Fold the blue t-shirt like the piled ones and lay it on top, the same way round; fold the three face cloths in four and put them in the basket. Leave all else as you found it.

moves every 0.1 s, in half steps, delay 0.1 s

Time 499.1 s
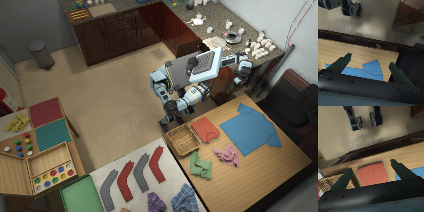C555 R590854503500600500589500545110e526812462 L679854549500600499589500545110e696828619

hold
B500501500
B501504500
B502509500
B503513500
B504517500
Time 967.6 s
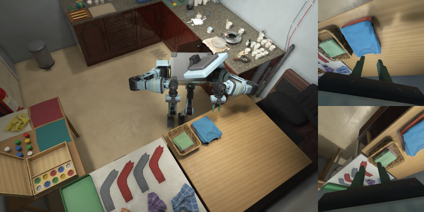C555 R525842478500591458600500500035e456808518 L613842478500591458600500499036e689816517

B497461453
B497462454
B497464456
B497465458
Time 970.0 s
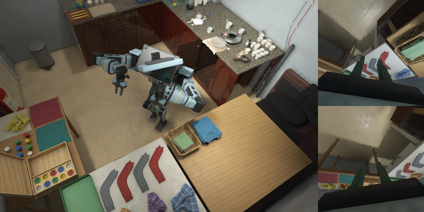C555 R415842515480591463588500453035e373808585 L492841474480591463588500452036e577816475

B550471457
B554468454
B556466452
B559465450
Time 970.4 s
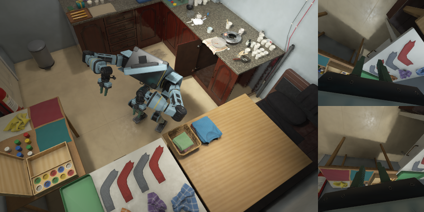C555 R382842515475591466581500442035e351808591 L453841464475591466581500441036e539816455

B560464448
B561464447
B560464448
B559465449
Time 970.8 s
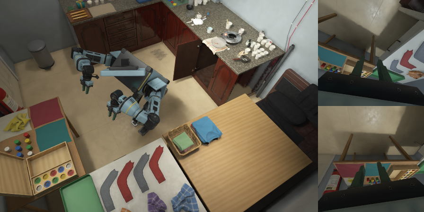C555 R344842521470591470571500430035e324808601 L406841460470591470571500429036e490816437

B557466451
B554468453
B550470457
B546473461
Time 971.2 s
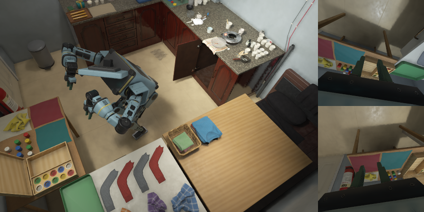C555 R309842533466591475560500420035e301808614 L361842463467591475560500420036e440816428

B541477465
B535480470
B529484476
B522488482
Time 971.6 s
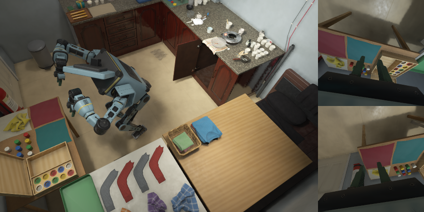C555 R286842543464591478552500414035e286808626 L331842468464591478551500414036e404816426

B515492487
B507496493
hold
hold
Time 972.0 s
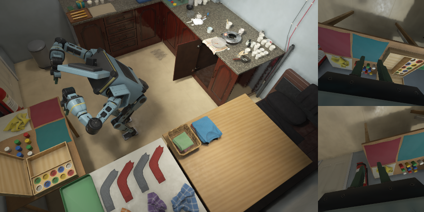C555 R279842547463591479549500413035e280808631 L322842471464591479548500413036e390816426

hold
hold
hold
B504499499
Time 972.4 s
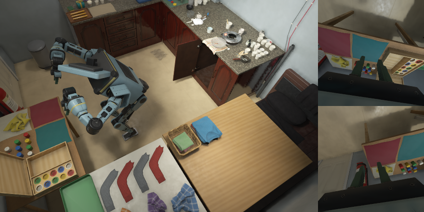C555 R280842547463591479549500413035e281808631 L322841471463591479548500413036e391816426

B514498498
B528496496
B542493495
B552491493
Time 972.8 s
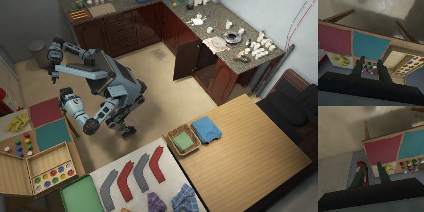C555 R273841546462590480548500412035e276808630 L315841469463591480548500412036e384816424

B558491492
B560491492
B559491492
B554491493
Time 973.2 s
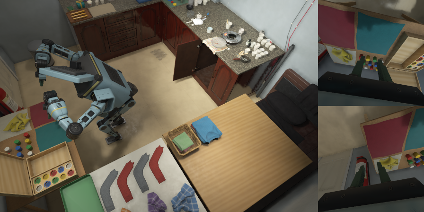C555 R248842540462591481546500411035e254808624 L288841462463591481546500411036e358816417

B545492494
B533494495
B520497497
hold
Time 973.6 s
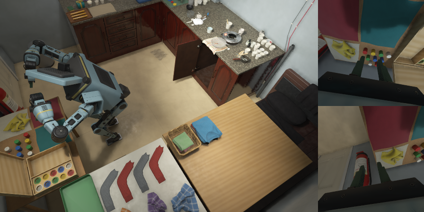C555 R229842536462591481545500410035e236808620 L268842458463591481544500410036e336816411

hold
hold
hold
hold
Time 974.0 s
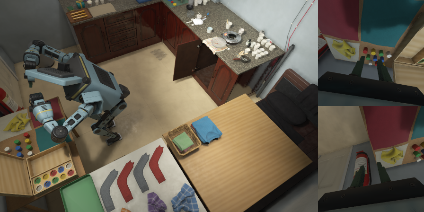C555 R230842536462591481545500410035e234808620 L269841458462591481544500410036e334816410

hold
hold
R495508491501500497500 L489508504501502497500
R486520480502500493500 L473518508502504495500
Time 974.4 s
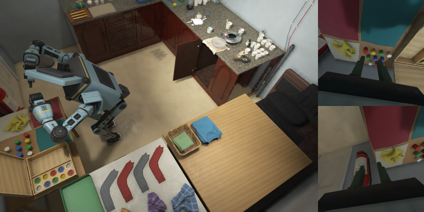C555 R230842536462591481545500410035e234808620 L268841458462591481544500410036e334816410

R477534466505500490500 L457528509503506490500
R472540457506500487500 L445532514504508488500
R470544453508500486500 L440536517504510488500
R470546453507500485500 L440538517504510488500
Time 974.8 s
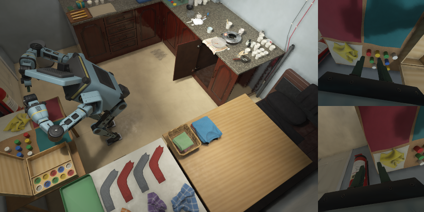C555 R224849528470594485544500410035e232811613 L258848461469594486539499408036e327819413

R470546453505500485500 L440538516506508487500
R470546453506500487500 L440538516506508487500
R470544453506500487500e493514447 L440538516504510488500
R471542455506500487500 L443536514505510490500
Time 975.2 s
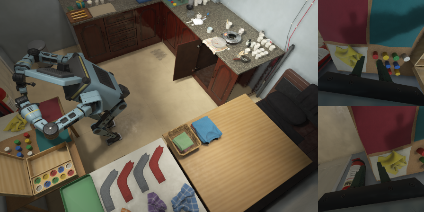C555 R218860518480598491544500410035e229816601 L245856464478597491533499406036e316823419

R476534464505500490500 L455528512504506492500
R484526474502500493500 L467520510502504495500
R493512488501500496500 L483510506501504497500
hold
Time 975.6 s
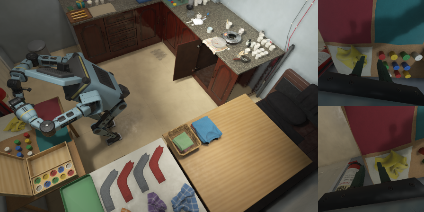C555 R213866511487599494544500410035e228819591 L236861466483598495528500404036e308825426

R500500500
hold
hold
R497500499500494500500 L504496501
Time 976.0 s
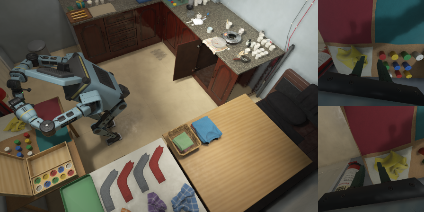C555 R213866511488599494544500410035e228819590 L236861466483598495528500404036e307826426

R496502495500488500500 L511494500501498502500
R497504491502482499500 L519490499499498503500
R496508489502478499500 L523488500499498503500e518488485
R493510488504472499500 L529486498499498503500
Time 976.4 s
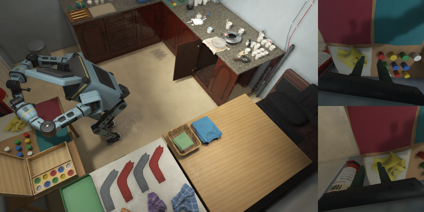C555 R213867510489599494553501415035e228820590 L239860466482598495529500404036e309825425

R491512486504466499500 L533484498499498503500
R490514484504464499500 L535480498499496504500
R490516484503462497497 L537480497499496504500
R491518486503462497500 L537482497499496504500
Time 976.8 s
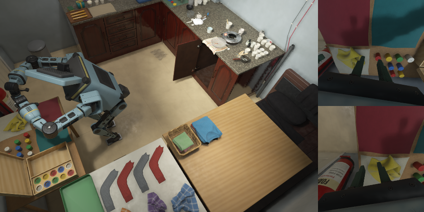C555 R211870507492599494573502431035e228822586 L246856466479598493531500405036e313823421

R491518486502464499500e502506487 L535482498499498503500
R491520486502464499500e502502482 L535482498499498503500
R491518488504464499500e503508484 L537482495498496505500
R490520489504464499500 L536482493
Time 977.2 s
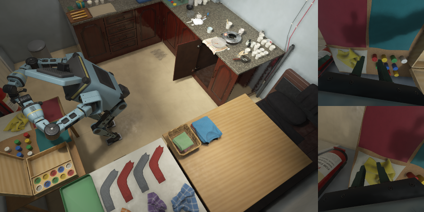C555 R209874504495600495589502454032e229824582 L254852465476597492533500406036e319821417

R490522489504464499500 L536482493499498504500
R491524488504464501500 L536482493498498505500
R492526490503464501500 L536482493498498505500
R492528490503462501500 L536482493498498505500
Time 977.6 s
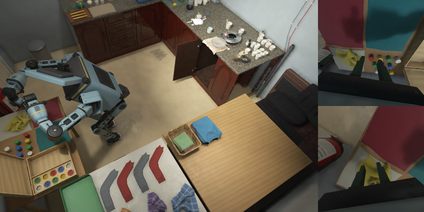C555 R207879501497600497598503480032e229827578 L262848464472596490535500406036e324820414

R491528493503464501500 L535484491499498504500
R493528492504470501500 L531486491499498504500e528486490
R495524493503474501497 L525488493499498503500e523488492
R496518495501480502497 L519490495499498503500
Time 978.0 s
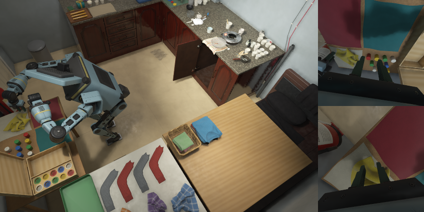C555 R205885500497600499600503505032e230831574 L269845462469594488536500407036e331818411

R497514497501486502500 L514494497
hold
L502498499
hold
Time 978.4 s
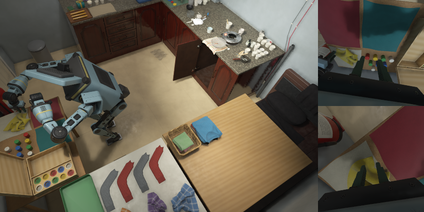C555 R205887499496600499599504514029e230832573 L272844462468594488537500407036e333817410

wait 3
R498502501502498499500
R497504499
R497508499500496500500
R497510497500496500500
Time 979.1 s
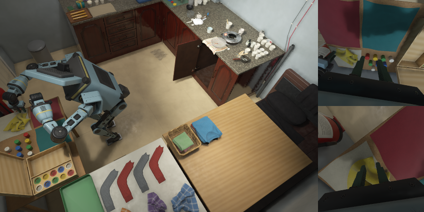C555 R204888499496600500599504515029e230833572 L272844462468594488537500407036e333817410

R497512497500496500500
R497512497500494500500
R497510499
R497510499499496498500
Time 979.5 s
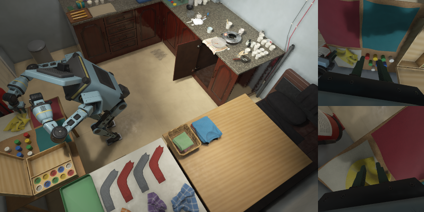C555 R204890499496600500598504519029e230834572 L271844462468594488537500407036e333817410

R497512499499496498500
R500512500
R500512500500498500500e500498500
R500510500
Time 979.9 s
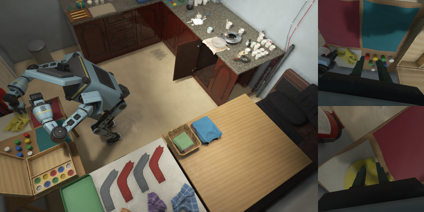C555 R203892498497600499598503521029e231835571 L271844462468594488537500407036e333817410

R500510500
R502512499
R500512500
R500512500
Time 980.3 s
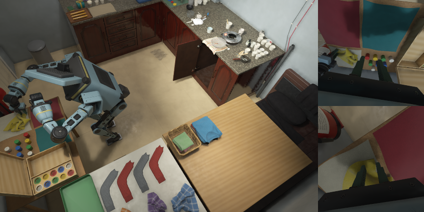C555 R203895498497600499598503522029e231836571 L272844462468594488537500407036e333817410

R500512500
R500512500
R500510500
R500510500
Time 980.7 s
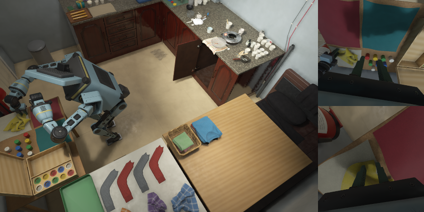C555 R203897498497600499598503522029e231837571 L271844462468594488537500407036e333817410

R500508500
hold
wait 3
R500502500
R500502500500500500495
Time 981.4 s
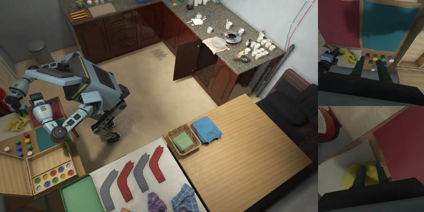C555 R203899498497600499598503522029e231838571 L272844462468594488537500407036e333817410

R498502501
R497502499502500499496
R496504499
R496502499500500500496
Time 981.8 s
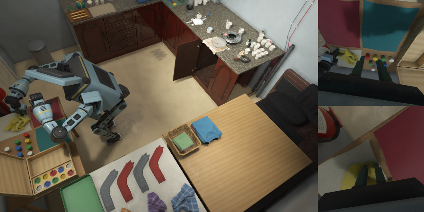C555 R203899498497600500598503522021e231838570 L272844462468594488537500407036e333817410

R496502499
R496502499500500500495
R495502498
R495502498500500500497
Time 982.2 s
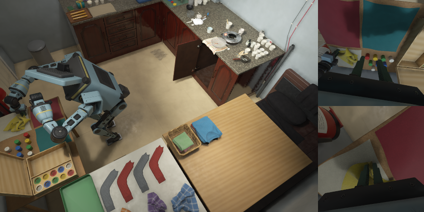C555 R202899498497600500598503522012e231838570 L272844462468594488537500407036e333817410

R493502498
R496502499500500500497
R494502500
R496502499
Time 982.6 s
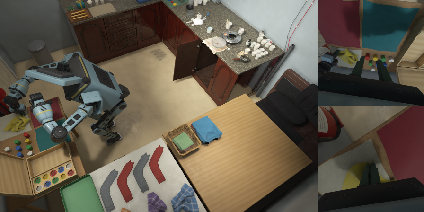C555 R201899498497600500598503522005e231838569 L272844462468594488537500407036e333817410

R496502499
hold
R496504499500500500490
hold
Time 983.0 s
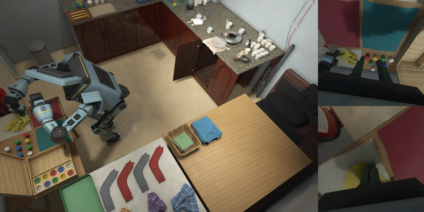C555 R201899498497600500598502522004e231838569 L272844462468594488537500407036e333817410

R498502501
hold
hold
hold
R497492499
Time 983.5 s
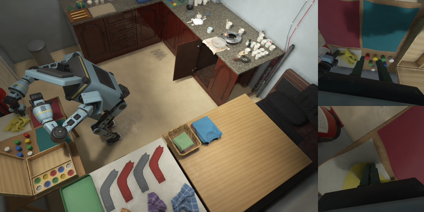C555 R201899498498600500598502522004e231838569 L272844462468594488537500407036e333817410

R497484497
R497476497499500503500
R497470497
R496466495
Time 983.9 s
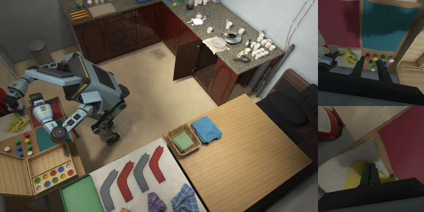C555 R200895497496600500598504522004e231837569 L271844462468594488537500407036e333817410

R496468495
R497474497
R497480497
R497488499
